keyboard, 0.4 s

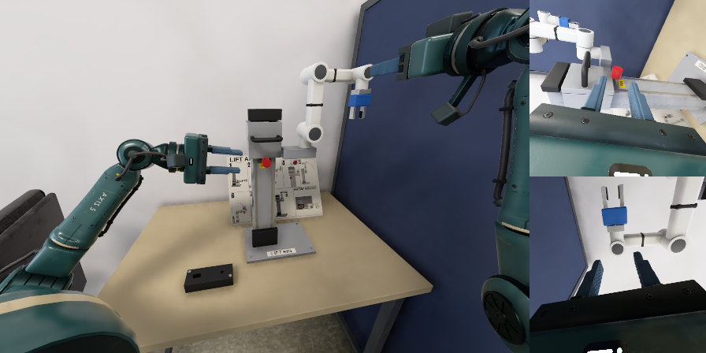R 252 -68 411, -18 0 98, -97 19 -17, 50. L -73 136 433, 92 18 34, -18 98 -3, 36. Base. Head 28 22. Camera 481, 0 38 93, 100 0 0

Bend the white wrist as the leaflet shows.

esc
